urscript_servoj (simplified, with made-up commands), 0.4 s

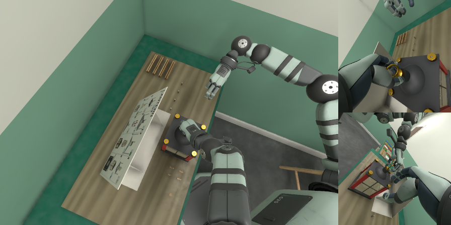R joints 112 23 48 55 -13 -83 -89, 556 -91 290, -11 29 -95, -34 89 31, 40, tips 12 13 104, 20 65 105, 5 65 105, -8 34 55. L joints 147 9 42 124 39 10 9, 480 67 236, 7 0 -100, -99 10 -7, 19, tips 13 -23 104, 20 -56 105, 5 -54 106, -9 -34 52. Torso joints 726. Base. Camera 388 274 880, 28 -27 -92, -53 -85 8
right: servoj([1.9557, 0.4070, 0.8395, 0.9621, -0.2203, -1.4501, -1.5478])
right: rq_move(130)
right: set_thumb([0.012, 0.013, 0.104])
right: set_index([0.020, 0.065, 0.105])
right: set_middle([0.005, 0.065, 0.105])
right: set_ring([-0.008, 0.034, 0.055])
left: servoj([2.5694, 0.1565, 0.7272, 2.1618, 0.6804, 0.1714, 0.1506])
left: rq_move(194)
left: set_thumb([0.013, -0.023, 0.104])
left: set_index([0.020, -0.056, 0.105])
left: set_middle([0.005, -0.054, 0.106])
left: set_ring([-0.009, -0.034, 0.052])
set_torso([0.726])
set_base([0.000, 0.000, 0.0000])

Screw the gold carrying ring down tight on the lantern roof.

right: servoj([1.9575, 0.4091, 0.8383, 0.9657, -0.2208, -1.4492, -1.5480])
right: rq_move(131)
right: set_ring([-0.009, 0.034, 0.055])
left: servoj([2.5181, 0.4210, 0.6301, 2.1307, 0.3298, 0.0803, -0.6110])
left: rq_move(241)
left: set_thumb([0.013, -0.033, 0.101])
left: set_index([0.019, -0.051, 0.103])
left: set_middle([0.005, -0.047, 0.103])
left: set_ring([-0.009, -0.035, 0.049])
set_base([0.000, 0.000, 0.0001])
